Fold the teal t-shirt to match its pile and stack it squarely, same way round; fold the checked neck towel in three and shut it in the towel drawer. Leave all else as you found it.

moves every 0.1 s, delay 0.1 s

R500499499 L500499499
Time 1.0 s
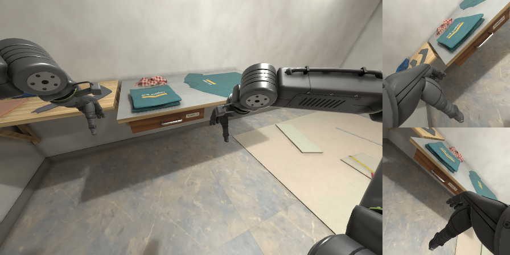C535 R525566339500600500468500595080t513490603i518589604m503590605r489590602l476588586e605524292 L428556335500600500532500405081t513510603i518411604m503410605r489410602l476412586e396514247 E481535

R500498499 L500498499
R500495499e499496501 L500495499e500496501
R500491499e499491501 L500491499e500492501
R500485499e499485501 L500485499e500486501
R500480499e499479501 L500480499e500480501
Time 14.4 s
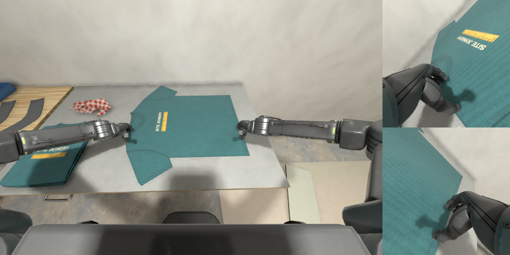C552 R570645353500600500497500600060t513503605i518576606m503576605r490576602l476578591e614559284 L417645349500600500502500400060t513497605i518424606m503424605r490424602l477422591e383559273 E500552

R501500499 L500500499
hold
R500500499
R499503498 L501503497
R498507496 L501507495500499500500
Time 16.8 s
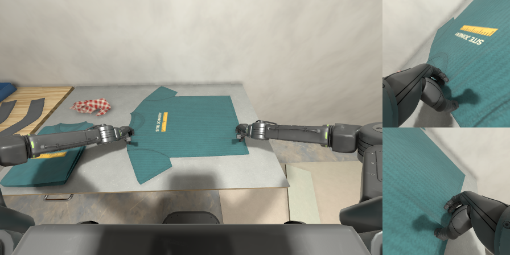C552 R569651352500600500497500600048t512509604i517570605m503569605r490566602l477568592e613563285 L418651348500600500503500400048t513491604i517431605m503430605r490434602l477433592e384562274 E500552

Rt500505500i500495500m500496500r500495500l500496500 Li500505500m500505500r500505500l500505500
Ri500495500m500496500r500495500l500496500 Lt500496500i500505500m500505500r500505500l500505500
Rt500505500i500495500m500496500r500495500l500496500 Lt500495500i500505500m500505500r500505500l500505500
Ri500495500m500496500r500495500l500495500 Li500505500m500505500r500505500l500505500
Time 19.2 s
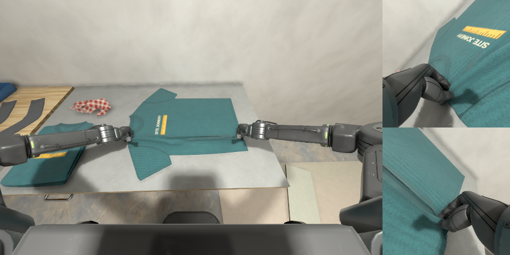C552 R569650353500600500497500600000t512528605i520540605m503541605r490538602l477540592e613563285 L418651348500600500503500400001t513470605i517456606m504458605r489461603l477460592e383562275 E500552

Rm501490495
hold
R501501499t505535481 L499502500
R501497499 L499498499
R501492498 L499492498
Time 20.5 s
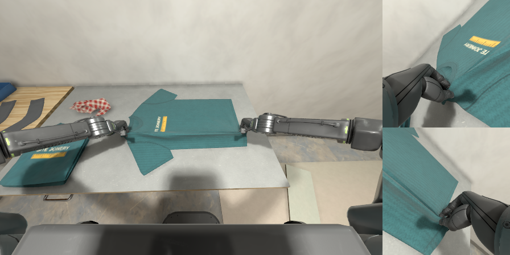C552 R570637351500600502497498600000t512531604i519542605m501541605r490538602l477540592e617555281 L417636347500600502503502400001t513470605i518456606m502457606r489460603l477460592e380555269 E500552

R501472501505500500500i496479489 L499472501506500500500
R501477501505500500500 L500478501504500500500
L500486501
R501492500 L500493500501500500500
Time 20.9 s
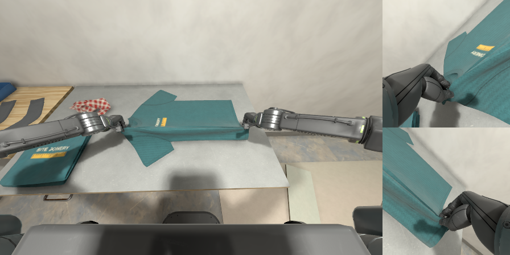C552 R570628352500600507497493600000t512531604i519542605m501541605r490538602l477540592e619552278 L417628348500600507503507400001t513470605i518455606m502457606r489460603l477460592e378553265 E500552

hold
hold
hold
R500500499
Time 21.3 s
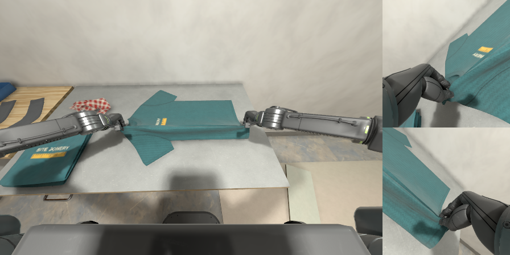C552 R570625352500600509497491600000t512531604i518542605m501541605r490538602l477540592e620552277 L417626348500600508503508400001t513470605i518455606m502457606r489460603l477460592e378553264 E500552

hold
hold
hold
L500499498
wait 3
R500492500 L500492500501500500500
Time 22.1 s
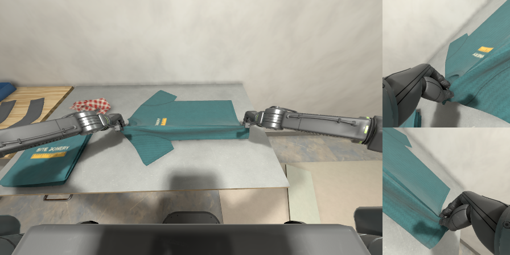C552 R570626352500600509497491600000t512531604i518542605m501541605r490538602l477540592e620552277 L417626348500600508503508400001t513470605i518455606m502457606r489460603l477460592e378553264 E500552

R501484500501500500500 L500484500502500500500
R501473502502500500500 L499473502503500500500
R501465504504500500500e503487494 L499465503504500500500
R501460506504500500500e503485494 L499460506504500500500
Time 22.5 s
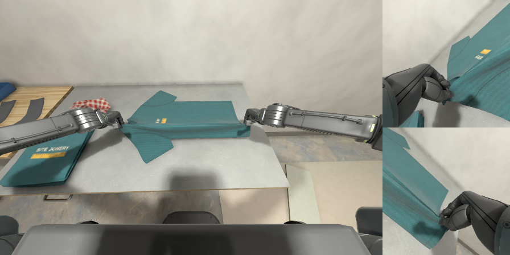C552 R570621353500599510497490599000t512531604i518542605m501541605r490538602l477540592e621551276 L417621348500599510503510401001t513470605i518455606m502457606r489460603l477460592e377552262 E500552

R500458508504500500500e501485497 L499458508504500500500
R500459510504500500500e501486497 L500458510504500500500
R500459512504500500500e500486498 L500459512504500501500
R501460513505500500500 L499461513504500501500
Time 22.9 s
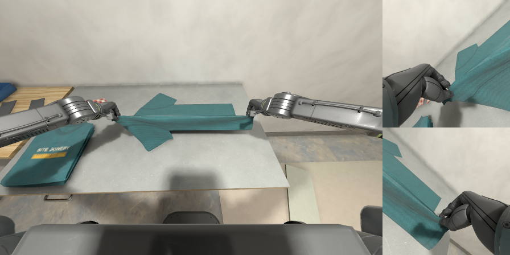C552 R570610356500599514497486599000t512531604i518542605m501541605r490538602l477540592e621547274 L417610351500599514503514401001t513470605i518455606m502457606r489460603l477460592e377550260 E500552

R501461514505500500500 L499461514504500500500
R500462517504500500500 L499462516504500500500e503489507
R500463519504500500500 L500462519504500500500e505486511
R499463522504500500500 L500463522504500500500
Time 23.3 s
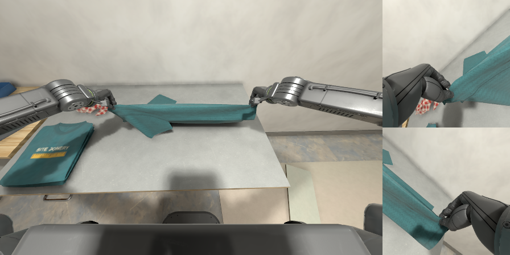C552 R570596361500598519497481598000t512531604i518542605m501541605r490538602l477540592e621543274 L416596356500598519503519402001t513470605i518455606m502457606r489460603l477460592e377548261 E500552

R500466524504500500500 L499466524504500500500
R500470522504500500500 L499470522504500500500
R500476518 L499477518
R500485511 L500485511503500500500
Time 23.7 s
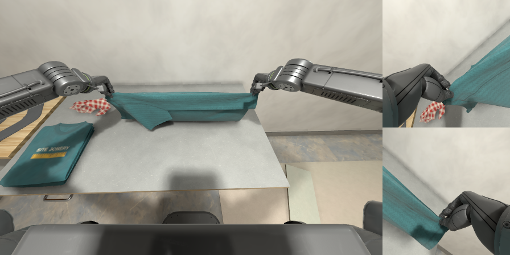C552 R570586369499597523497477597000t512531604i518542605m501541605r490538602l477540592e619539277 L416586364500597522503522403001t513470605i518455606m502457606r489460603l477460592e379544265 E500552

R500492505 L500491505
R500496501501500500500
R500498499
hold
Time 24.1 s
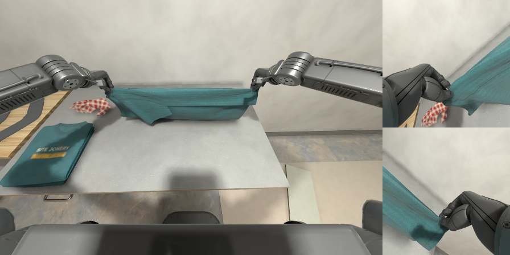C552 R570583371499597524497476597000t512531604i518542605m501541605r490538602l477540592e617538278 L416583366500597524503524403001t513470605i518455606m502457606r489460603l477460592e380543267 E500552

hold
hold
hold
hold
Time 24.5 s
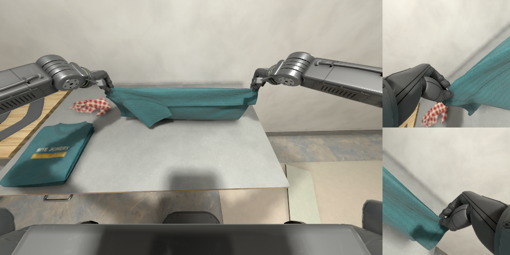C552 R570583371499597524497476597000t512531604i518542605m501541605r490538602l477540592e617538278 L416583366500597524503524403001t513470605i518455606m502457606r489460603l477460592e380543267 E500552

hold
hold
hold
hold
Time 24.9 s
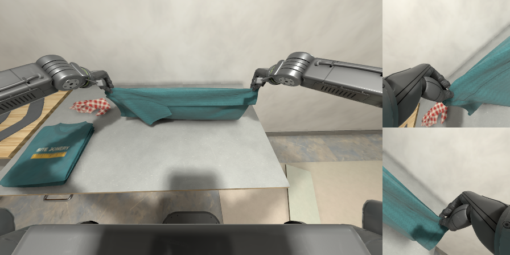C552 R570583371499597524497476597000t512531604i518542605m501541605r490538602l477540592e617538278 L416583366500597524503524403001t513470605i518455606m502457606r489460603l477460592e380543267 E500552

hold
hold
hold
hold
hold
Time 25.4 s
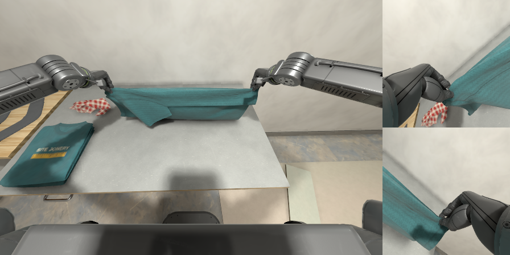C552 R570583371499597524497476597000t512531604i518542605m501541605r490538602l477540592e617538278 L416583366500597524503524403001t513470605i518455606m502457606r489460603l477460592e380543267 E500552

hold
hold
hold
hold
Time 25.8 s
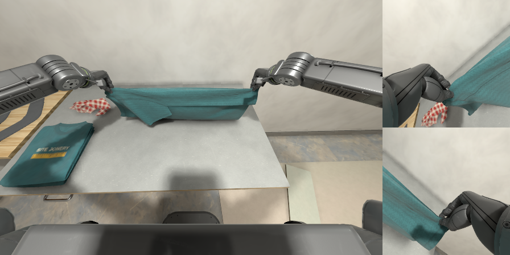C552 R570583371499597524497476597000t512531604i518542605m501541605r490538602l477540592e617538278 L416583366500597524503524403001t513470605i518455606m502457606r489460603l477460592e380543267 E500552

hold
R501505499 L500505499
R501511498 L500511498
R501520497501500500500 L500520497
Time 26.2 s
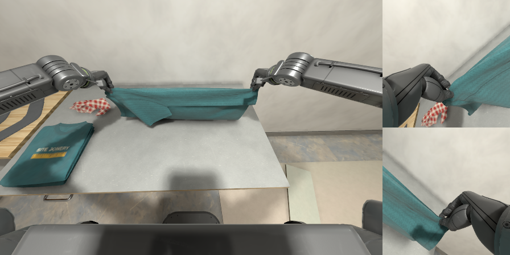C552 R570584371499597524497476597000t512531604i518542605m501541605r490538602l477540592e617538278 L416584366500597524503524403001t513470605i518455606m502457606r489460603l477460592e380543267 E500552

R500526495 L500526496501500500500
R500529494502500500500 L500529494
R500529492e501510501 L500529492
R501527489 L501526489502500500500
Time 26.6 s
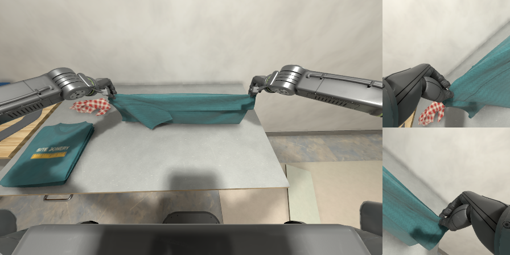C552 R570592370499597525497475597000t512531604i518542605m501541606r490538602l477540592e618541278 L416592366500597525503525403001t513470605i518455606m502457606r489460603l477460592e379545266 E500552

R501524486502500500500 L501524485
R501522480 L501521480502500500500
R501520475502500500500 L501520475502500500500m502511494
R501519472502500501500 L500519472502500500500
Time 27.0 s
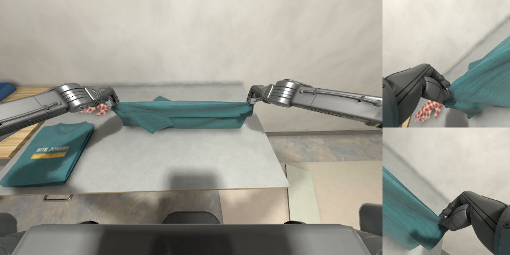C552 R570600366500596527497473596000t512531604i518542605m501541606r490538602l477540592e619544277 L416600361499596527503527404001t513470605i518455606m502457606r489460603l477460592e378548264 E500552

R501518471503500501500 L501518470502500500500
R501519471 L501518471502500500500
R502519472502500500500 L501519472502500500500
R501519473502500500500 L500519473502500500500
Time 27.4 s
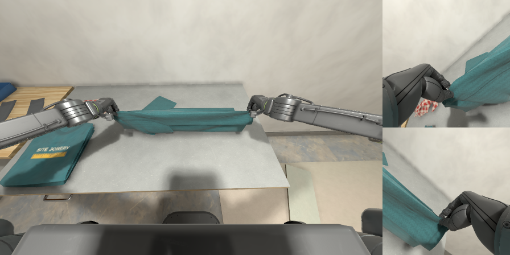C552 R570606357499596529497471596000t512531604i518542605m501541606r490538602l477540592e623549272 L416606353499596529503529404001t513470605i518455606m502457606r489460603l477460592e376552258 E500552

R501519473502500500500 L501519474502500500500
R501519473502500500500 L500520473502500500500
R501519473502500500500 L501520473502500500500
R501520473502500500500 L501519473502500500500
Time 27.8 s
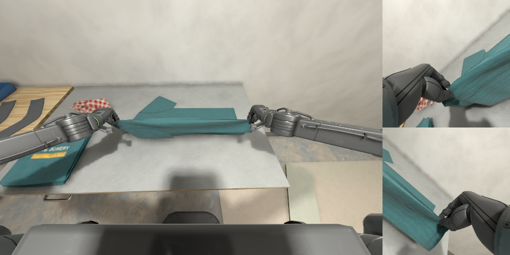C552 R570612349499595532497468595000t512531604i518542605m501541606r490538602l477540592e625552266 L417612345499595531503531405001t513470605i518455606m502457606r489460603l477460592e374554252 E500552

R501519474502500500500 L501519474502500500500
R501517478502500500500 L501516477502500500500
R501513482 L501513482
R501508488 L500508488
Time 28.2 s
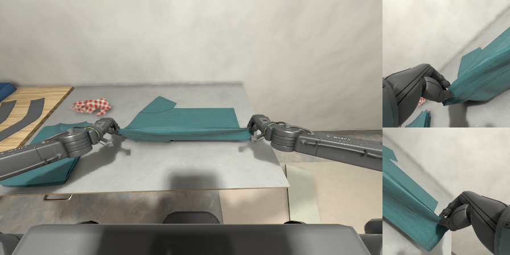C552 R571618342499594534497466594000t512531604i518542605m501541606r490538602l477540592e627556262 L417618337499594534503534406001t513469605i518455606m502457606r489460603l477460592e373555247 E500552

hold
L500501497
hold
hold
hold
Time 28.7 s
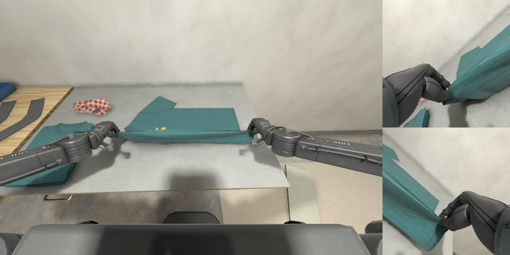C552 R571620340499594534497466594000t512531604i518542605m501541606r490538602l477540592e627557261 L417620335499594534503534406001t513469605i518455606m502457606r489460603l477460592e373556245 E500552

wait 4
R500503496501500500500 L500503496501500500500
R500508493e500500501 L500508493
R501515487 L500515487
R501520483502500500500 L500520483502500500500
R501524480 L500523480
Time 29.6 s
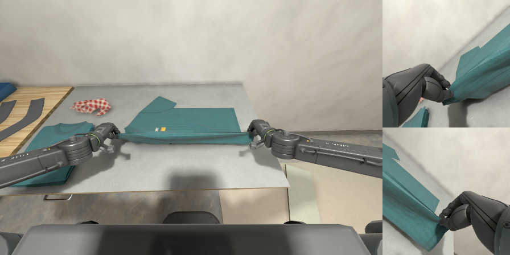C552 R571622339499594535498465594000t512531604i518542605m501541606r490538602l477540592e627557261 L417622334499594534503534406001t513469605i518455606m502457606r489460603l477460592e373556245 E500552

R501525478502500500500 L501525478502500500500
R501524477502500500500 L501524478502500500500
R501524477503500500500 L501524477503500500500
R501523476 L501523476503500500500
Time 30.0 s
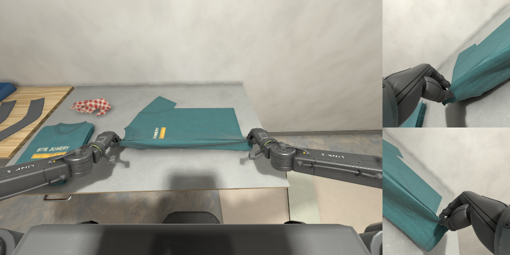C552 R571629333499593537498463593000t512531604i518542605m501541606r490538602l477540592e628559259 L417629328499593536503536407001t513469605i518455606m502457606r489460603l477460592e373557244 E500552

R501522475503500500500 L500522475503500500500
R501521474503500500500 L500522474503500500500
R501521473503500500500 L500521474503500500500
R501520473503500500500 L501520473503500500500
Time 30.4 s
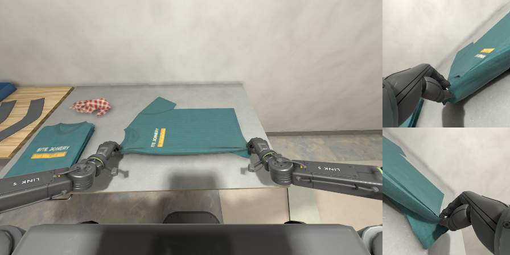C552 R571636325499592539498461592000t512531604i518542605m501541606r490538602l477540592e628563258 L417636321499592540503540408001t513469605i518455606m502457606r489460603l477460592e373558244 E500552

R501519473 L501519472
R501518472 L501517472
R501517471 L501516471
R500515470e501510488 L502515471
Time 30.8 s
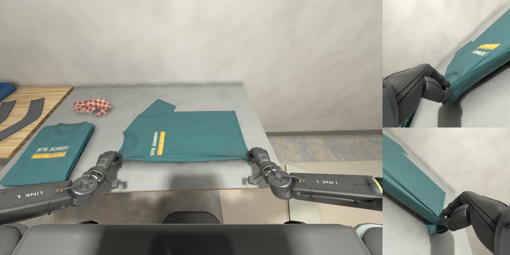C552 R571643317499591542498458591000t512531604i518542605m501541606r490538602l477540592e628566256 L417643312499591542503542409001t513469605i518455606m502457606r489460603l477460592e373560244 E500552

R500514471e501509489 L502514471
R501511474e501506491 L501512474
R501509479 L501509479e501504496
R500505486 L500505486
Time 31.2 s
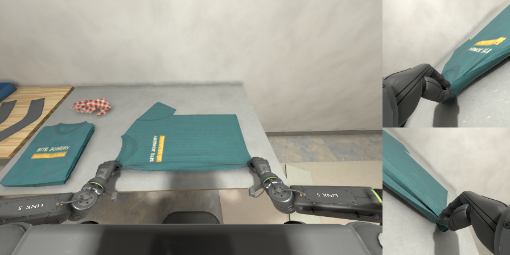C552 R571647309499591542498458591000t512532604i518542605m501541606r490538602l477540592e628569254 L418647304499591542503542409001t513469605i518455606m502457606r489460603l477460592e373561244 E500552

R500503492
L500500496
hold
hold
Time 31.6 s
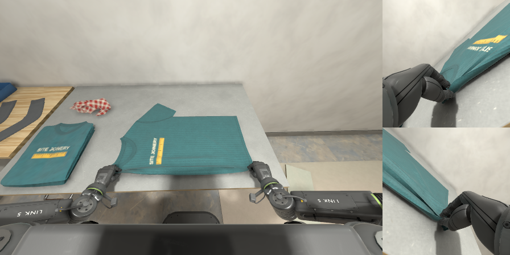C552 R571649305499591542498458591000t512531604i518542606m501541606r490538602l477540592e628569253 L418649301499591542503542409001t513469605i518455606m502457606r489460603l477460592e373562243 E500552

hold
Rt505533482 Lm502510494
R501499500498500500500t503522490i498490495m502498497r499508502l498507501 L500499500498500500500t503476489i499511495m501501497r500494501l498494501
R501499500497500500500t501497499i500511501m501514501r498521503l497518502 L500498500497500500500t501502498i500491500m500484501r498480501l496481502
R500498500495499500500t501478500i500524500m500523500r500528501l499528500 L500498500495500500500t500521499i500477499m500476500r500472499l499474501
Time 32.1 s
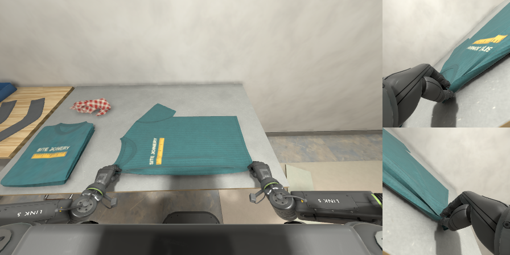C552 R572649305499591541498459591000t512532604i517544606m502544606r489543603l475544593e628569253 L418649301499591541503541409002t513468605i518454606m503454606r489456604l476456593e373562243 E500552

R500498500494500500500t501473501i500525499m501523500r501523499 L500497500494500500500t500526500m501480499r501480499l502476499
R500497500494500500500i500519498m501513499l502513499 L500497500494500500500i500482499m501487499r502491499
R500497500494500500500t500490500i500508499m501508499r501506499l502507499 L500497500494500500500t500508500i500492500r501495499l502493498
R500497500494500500500t500493500i500502500l502504499 L500497500494500500500t500504500i500497500m500497500
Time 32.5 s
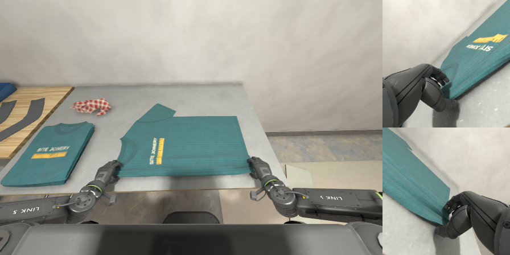C552 R572648305499593536498464593043t513512605i518569605m503567606r489569603l475569593e628567252 L418648301499593536503536407045t513490604i518432606m504432605r489433603l476430593e373561241 E500552

R500497500494500500500t500496499r500501499 L500496500494500500500t500501500
R500495500494500500500t500499499 L500494499494500500500
R500492499494500500500t500501500 L500492498493500500500t500499500r500499500
R500487498493500500500t500502500 L500488497493500500500
